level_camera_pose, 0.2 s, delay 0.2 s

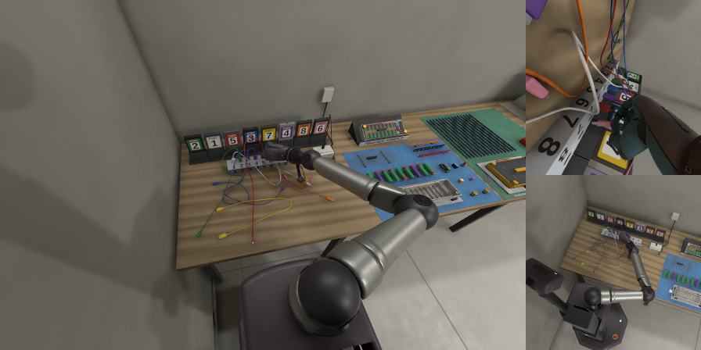R 31 682 676, -19 41 89, -98 0 -20, 0, tips 16 46 105, 19 55 107, 7 46 63, -10 44 56, -22 42 51. Base. Camera 761, 0 79 61, 100 0 0
R508670419481541589402500480000t500500500i500500500m500500500r500500500l500500500 B500500500

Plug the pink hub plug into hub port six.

R512670418t503509495i501493496m500500499r500500499
